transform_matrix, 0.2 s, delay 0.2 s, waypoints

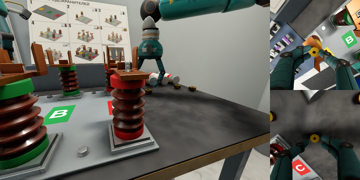R 512 -275 50, 0 -1 -100, -64 -77 1, 32, tips 0 -25 146, 12 24 146, -12 24 147. L 620 136 152, -1 0 -100, -80 -60 1, 18, tips 0 17 145, 12 -18 146, -12 -18 146. Base. Camera 179 -43 142, 85 -44 -29, -46 -89 0
right matrix: 0.768 -0.640 0.004 0.512 -0.640 -0.768 -0.010 -0.275 0.009 0.005 -1.000 0.050; gripper: 0.032; thumb: 0.000 -0.025 0.146; index: 0.012 0.024 0.146; middle: -0.012 0.024 0.147
left matrix: 0.598 -0.802 -0.011 0.620 -0.802 -0.598 0.003 0.136 -0.009 0.007 -1.000 0.152; gripper: 0.018; thumb: 0.000 0.017 0.145; index: 0.012 -0.018 0.146; middle: -0.012 -0.018 0.146
base: 0.000 0.000 0.000

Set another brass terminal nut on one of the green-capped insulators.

right matrix: 0.768 -0.641 0.004 0.514 -0.641 -0.768 -0.010 -0.273 0.009 0.005 -1.000 0.034; gripper: 0.028; thumb: 0.000 -0.020 0.146; index: 0.012 0.020 0.146; middle: -0.012 0.020 0.147
left matrix: 0.212 -0.977 -0.014 0.620 -0.977 -0.212 0.001 0.136 -0.004 0.013 -1.000 0.153; gripper: 0.004; thumb: 0.000 0.009 0.142; index: 0.012 -0.013 0.145; middle: -0.012 -0.012 0.144
base: 0.000 -0.001 0.000
